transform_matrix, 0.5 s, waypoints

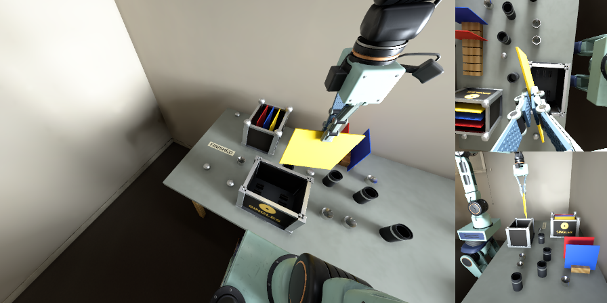R 355 72 414, 5 -10 -99, -95 -32 -2, 3. Base. Head 28 52. Camera -14 170 697, 54 29 -79, 47 -88 0
matrix: 0.317 -0.947 0.054 0.355 -0.942 -0.321 -0.100 0.072 0.112 -0.019 -0.994 0.414; gripper: 0.003
base: 0.000 0.000 0.000
head: 0.489 0.908

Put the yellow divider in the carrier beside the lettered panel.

matrix: 0.018 -1.000 0.009 0.266 -0.994 -0.019 -0.105 0.125 0.106 -0.008 -0.994 0.385; gripper: 0.000
